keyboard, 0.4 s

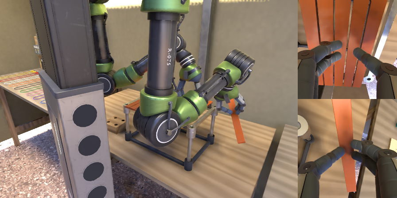R 340 353 724, 50 82 29, 86 -42 -29, 10, tips 0 -13 144, 12 14 146, -12 14 146. L 162 320 759, 0 100 0, 79 0 -62, 19, tips 0 19 146, 12 -17 147, -12 -17 147. Base. Camera 557, 0 38 92, 100 1 0

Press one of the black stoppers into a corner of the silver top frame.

R> a38 r63 w24 i5 e17 j11 x10 L> a36 r11 w107 q2 x1
